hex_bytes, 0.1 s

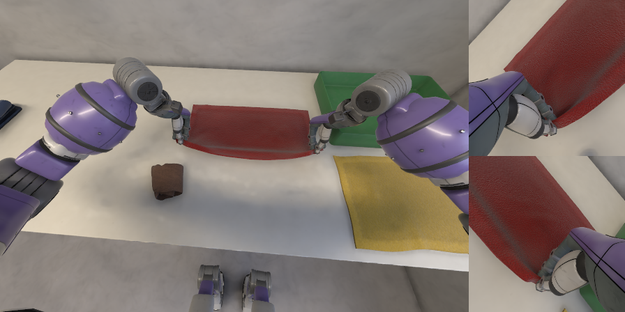R 254 424 296, 9 94 -33, -24 35 91, 1, tips 17 38 126, 21 54 126, 9 53 126, -12 47 122. L -168 423 329, -11 94 -32, -29 -34 -89, 0, tips 15 -39 126, 22 -53 126, 4 -53 126, -13 -47 122. Base. Head 5 58. Camera 483, 0 85 53, 100 0 0

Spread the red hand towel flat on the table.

80380A840800800800FFF8008008008008008008008008008008008008047F184C800800800FFF800800800800800800800800800800800800800800800800800
